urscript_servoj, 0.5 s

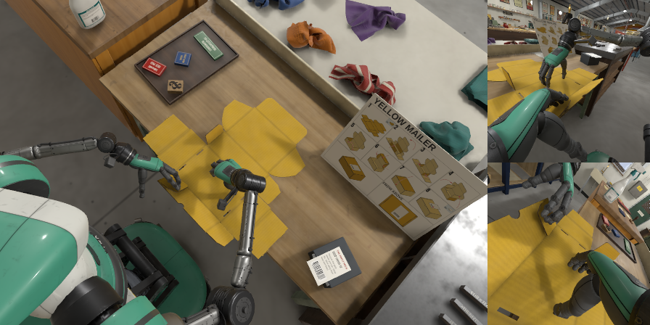R joints 46 23 -52 79 72 -72 -55, 480 -25 19, 1 -5 -100, -1 100 -5, 80, tips 15 -1 124, 21 95 125, 4 94 125, -12 95 122, -28 96 107. L joints -14 49 -14 121 90 -45 -9, 303 93 50, -31 -64 -70, -86 51 -9, 96, tips 15 12 123, 21 -106 124, 4 -107 125, -13 -107 122, -28 -104 102. Torso joints 310. Base. Camera 243 -272 1183, 27 21 -94, 71 -70 5
servoj([0.8046, 0.3960, -0.9028, 1.3736, 1.2643, -1.2594, -0.9547]) # right
rq_move(43) # right
set_thumb([0.015, -0.001, 0.124]) # right
set_index([0.021, 0.095, 0.125]) # right
set_middle([0.004, 0.094, 0.125]) # right
set_ring([-0.012, 0.095, 0.122]) # right
set_little([-0.028, 0.096, 0.107]) # right
servoj([-0.2449, 0.8575, -0.2492, 2.1116, 1.5632, -0.7928, -0.1503]) # left
rq_move(0) # left
set_thumb([0.015, 0.012, 0.123]) # left
set_index([0.021, -0.106, 0.124]) # left
set_middle([0.004, -0.107, 0.125]) # left
set_ring([-0.013, -0.107, 0.122]) # left
set_little([-0.028, -0.104, 0.102]) # left
set_torso([0.310])
set_base([0.000, 0.000, 0.0000])

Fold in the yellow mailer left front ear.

servoj([0.8138, 0.3750, -0.9300, 1.3354, 1.2356, -1.2674, -0.9424]) # right
rq_move(23) # right
set_middle([0.003, 0.109, 0.126]) # right
servoj([-0.1476, 0.9092, -0.2115, 2.1273, 1.4252, -0.8257, 0.3631]) # left
set_index([0.022, -0.106, 0.124]) # left
set_middle([0.004, -0.105, 0.126]) # left
set_base([0.000, 0.000, 0.0002])
